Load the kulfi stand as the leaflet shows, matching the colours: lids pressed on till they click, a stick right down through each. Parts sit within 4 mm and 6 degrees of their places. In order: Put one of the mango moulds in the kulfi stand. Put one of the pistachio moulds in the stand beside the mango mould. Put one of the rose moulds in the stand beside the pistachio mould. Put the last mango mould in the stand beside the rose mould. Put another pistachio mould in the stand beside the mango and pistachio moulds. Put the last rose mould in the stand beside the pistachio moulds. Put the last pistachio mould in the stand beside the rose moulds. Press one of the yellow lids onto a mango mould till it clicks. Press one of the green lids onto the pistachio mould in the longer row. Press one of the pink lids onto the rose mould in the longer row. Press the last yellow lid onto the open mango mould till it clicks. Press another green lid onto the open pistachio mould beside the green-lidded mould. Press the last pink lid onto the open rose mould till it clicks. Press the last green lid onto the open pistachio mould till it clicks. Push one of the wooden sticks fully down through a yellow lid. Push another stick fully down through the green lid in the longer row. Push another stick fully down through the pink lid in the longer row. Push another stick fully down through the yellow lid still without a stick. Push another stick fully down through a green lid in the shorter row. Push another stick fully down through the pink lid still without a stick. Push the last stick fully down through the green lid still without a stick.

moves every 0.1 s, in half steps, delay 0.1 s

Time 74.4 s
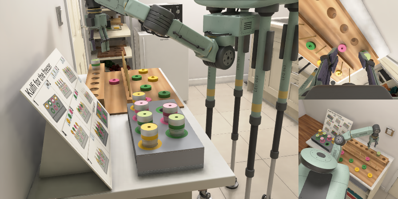C522 R438562574501600500415501552060e507530521

R459504576
R468508560
R477516537
R487524521
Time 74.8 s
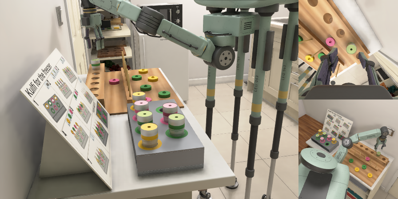C522 R430563589501600500415501552060e499532538

R493530507
R499532501
R499526499
R500516500
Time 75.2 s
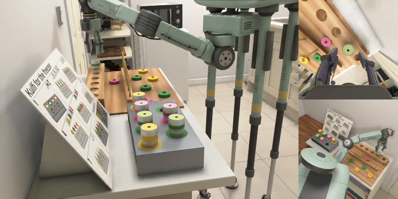C522 R428569591500600500415500552060e497534539

R500506500
hold
hold
R501516501
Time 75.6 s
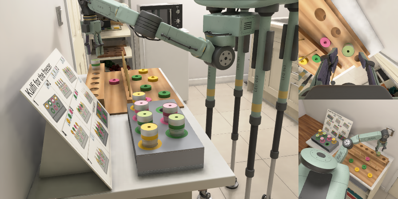C522 R428571591500600500415500552060e497535538

R501532501
R500546500
R500550500
R501540501
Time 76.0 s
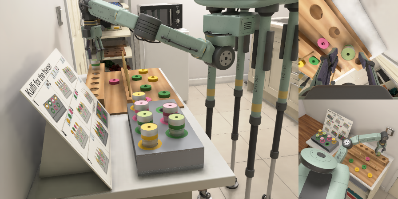C522 R428578591500600500415500552060e496538536

R500526500500500500478
R500516500
hold
hold
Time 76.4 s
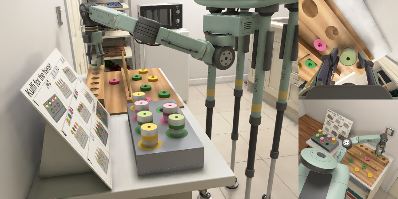C522 R429583591500600500415500552053e496540534

hold
R500500500
hold
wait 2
R500482500
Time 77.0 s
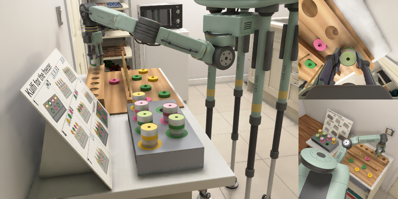C522 R429583591500600500415500552042e496540534

R500460500
R500434500
R500418500
R503414497
